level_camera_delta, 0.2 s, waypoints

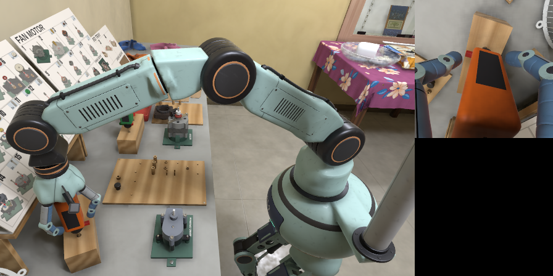R -278 528 372, 0 100 0, -98 1 -21, 62, tips 0 -39 146, 34 19 147, -34 19 147. Base. Camera 671, 5 60 80, 100 -8 0

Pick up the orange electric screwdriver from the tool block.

R500500500500500500498t500502500i498499500m502499500
